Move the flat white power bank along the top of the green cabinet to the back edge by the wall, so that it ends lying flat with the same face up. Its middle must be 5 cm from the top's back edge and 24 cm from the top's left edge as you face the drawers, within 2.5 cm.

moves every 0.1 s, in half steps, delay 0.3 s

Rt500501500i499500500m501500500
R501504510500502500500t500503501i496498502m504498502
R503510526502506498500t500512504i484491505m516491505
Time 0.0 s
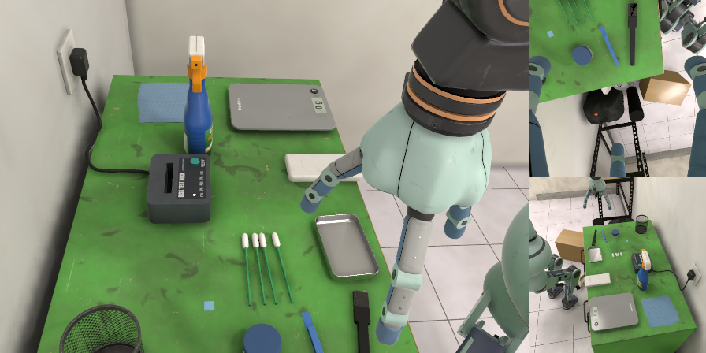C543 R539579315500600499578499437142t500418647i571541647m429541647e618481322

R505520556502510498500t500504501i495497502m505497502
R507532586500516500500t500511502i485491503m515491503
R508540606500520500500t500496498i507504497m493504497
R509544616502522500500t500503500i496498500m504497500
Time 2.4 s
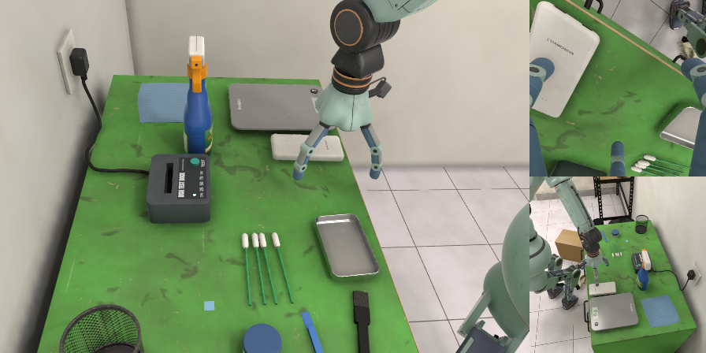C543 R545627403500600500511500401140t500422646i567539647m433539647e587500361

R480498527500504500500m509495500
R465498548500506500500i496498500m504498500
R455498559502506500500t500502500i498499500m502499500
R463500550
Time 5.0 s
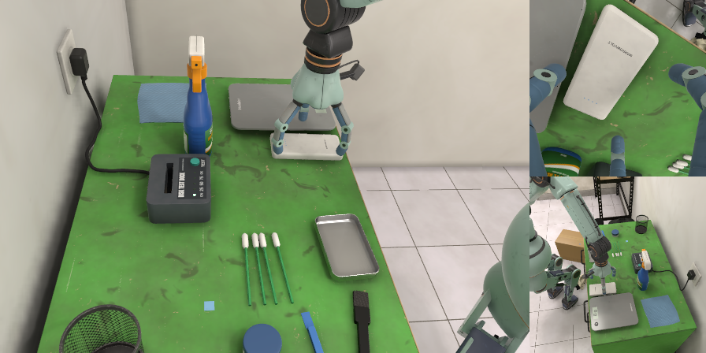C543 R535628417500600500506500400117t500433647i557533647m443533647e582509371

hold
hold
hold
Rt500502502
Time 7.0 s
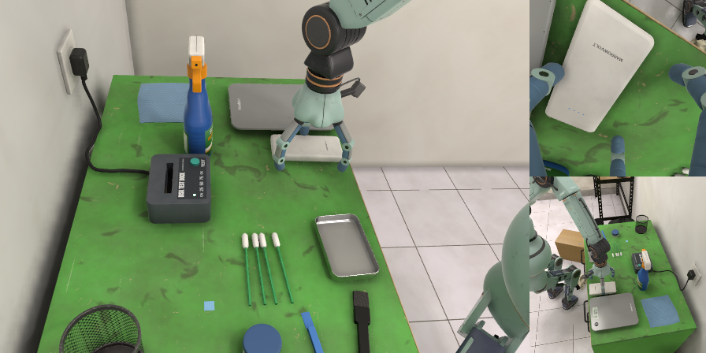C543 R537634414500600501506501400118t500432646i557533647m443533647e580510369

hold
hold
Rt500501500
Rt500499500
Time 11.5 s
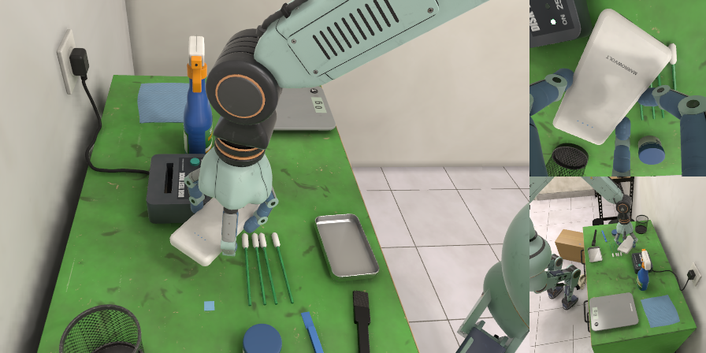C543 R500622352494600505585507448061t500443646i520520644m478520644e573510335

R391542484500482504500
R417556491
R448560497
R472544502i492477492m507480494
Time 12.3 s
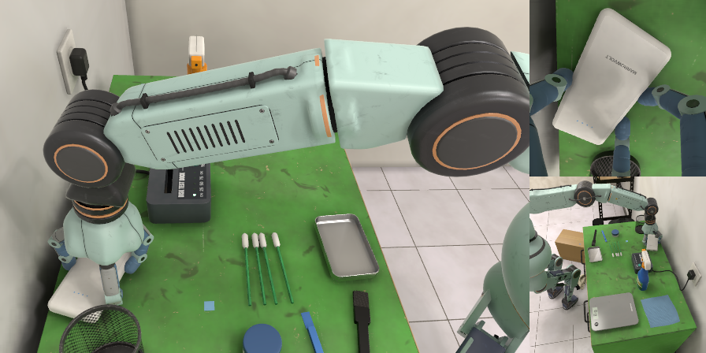C543 R463635340490599503597510478061t500442646i521520644m478519643e553554336

Ri493477492m506479494
Rt500527497i492482494m506485496
Rt500510500i497494499m503495499
R496498502t500499500i501500500m499500500
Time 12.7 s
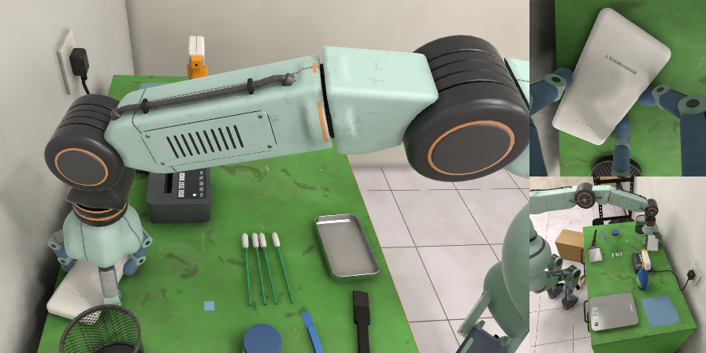C543 R462637341490599503597511478061t500442646i521519644m478519643e553555337

Rt500497500i503501500m497501500
R496496500t500496500i505502500m496502500
R496494500t500486500i528512502m472512502
R498492500t500487500i535514501m467513502
R500480500t500493500i526510501m475509502
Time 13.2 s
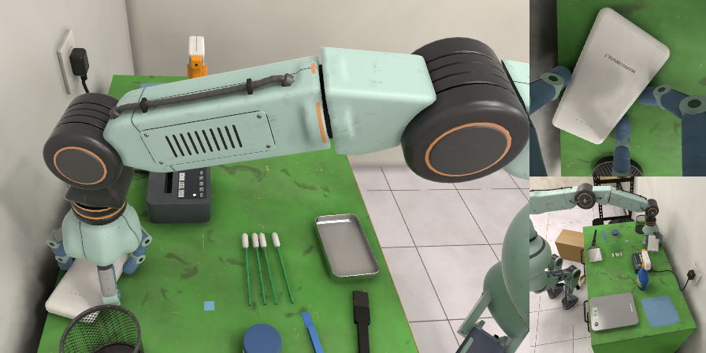C543 R461637341489599503597511478066t500438646i522521644m477520643e553556337

R504462500500502500500t500504500i512503500m487504500
R516436501500504500500t500508500m496501500
R530416502500504500500t500508500m499500500
R554422505500504500500
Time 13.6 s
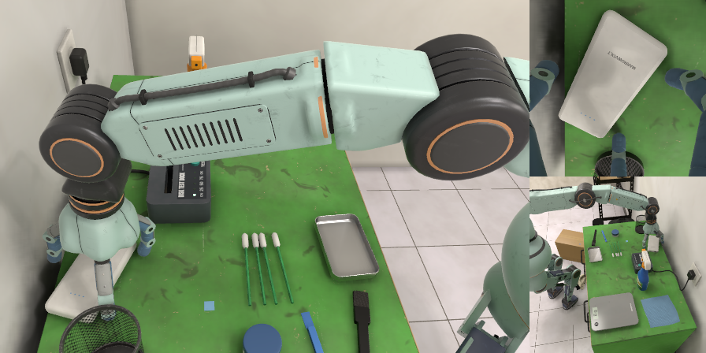C543 R461633341489599503597511478116t500427646i554533646m447532647e553555337

R574444506500504500500
R566468506500504498500
R548486505
R524500503500502498500
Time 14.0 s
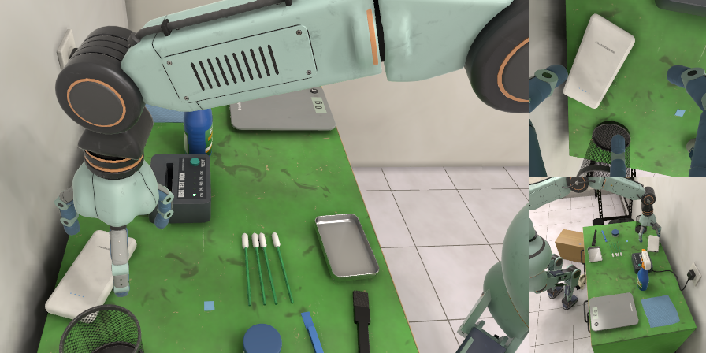C543 R470618342488599503596512474113t500435646i555532646m445532647e559534335

R510502501
hold
hold
hold
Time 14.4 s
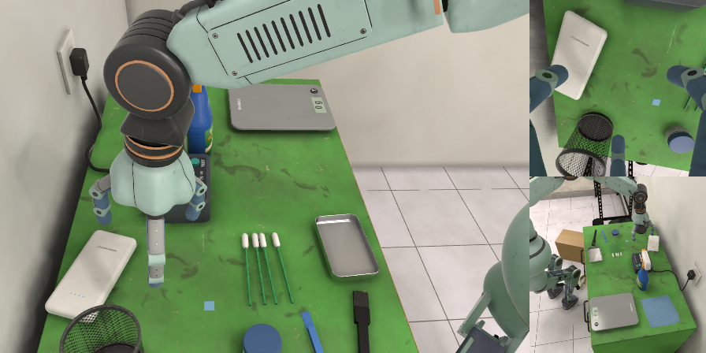C543 R478615343489599503595512473112t500436646i555532646m445532647e566520334

hold
hold
hold
hold
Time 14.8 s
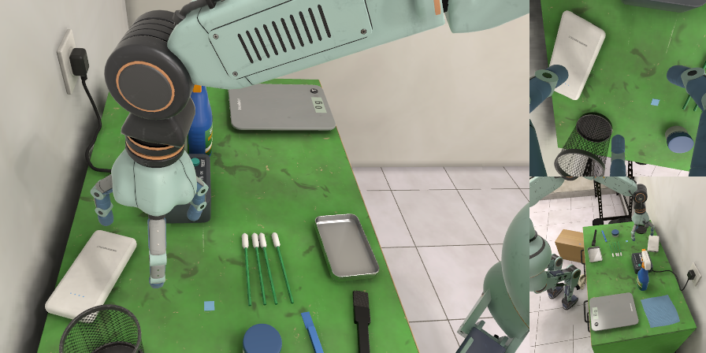C543 R479615343489599503595511473112t500436646i555532646m445532647e566520334

hold
hold
hold
hold
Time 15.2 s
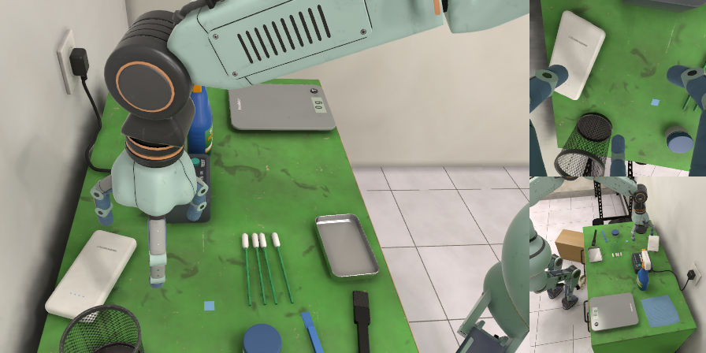C543 R479615343489599503595511473112t500436646i555532646m445532647e566520334

done
